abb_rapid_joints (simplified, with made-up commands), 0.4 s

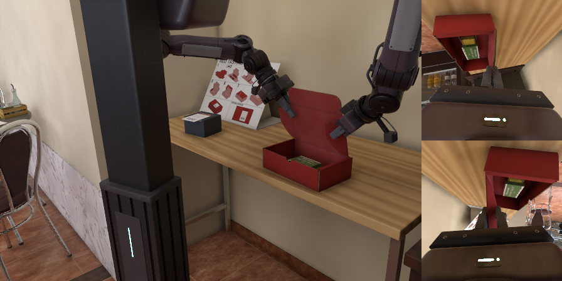R joints 17 87 -82 99 9 25 26, 340 -346 142, 46 60 -65, -88 39 -26, 18. L joints 39 5 -64 69 -55 -18 2, 413 -188 166, -7 -66 -75, 88 -39 26, 3. Torso joints 932. Base. Camera -666 -568 481, 79 52 -33, 53 -85 -6
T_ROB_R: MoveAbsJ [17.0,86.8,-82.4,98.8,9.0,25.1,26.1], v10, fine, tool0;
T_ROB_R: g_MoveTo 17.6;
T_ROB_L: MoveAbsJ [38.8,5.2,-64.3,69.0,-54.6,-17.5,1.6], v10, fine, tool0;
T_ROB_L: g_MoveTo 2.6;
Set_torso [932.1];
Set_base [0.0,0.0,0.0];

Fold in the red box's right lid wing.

T_ROB_R: MoveAbsJ [17.2,85.9,-82.1,97.5,8.6,26.0,26.7], v20, fine, tool0;
T_ROB_R: g_MoveTo 0.0;
T_ROB_L: MoveAbsJ [38.9,4.9,-64.5,68.4,-54.5,-17.2,1.2], v10, fine, tool0;
T_ROB_L: g_MoveTo 25.6;
Set_base [0.1,-0.1,0.0];
